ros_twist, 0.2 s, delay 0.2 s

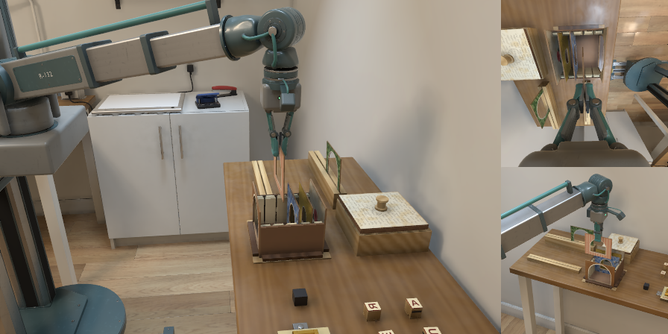R 692 -366 199, 0 1 -100, -100 -1 0, 2. Base. Camera 564 -1112 501, 9 91 -41, 100 -10 -1

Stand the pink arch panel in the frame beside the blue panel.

twist: {linear: {x: 0.000, y: -0.008, z: -0.014}, angular: {x: 0.00, y: 0.00, z: 0.00}}
gripper: {position: 0.000}
cmd_vel: {linear: {x: 0.000, y: 0.000}, angular: {z: 0.00}}
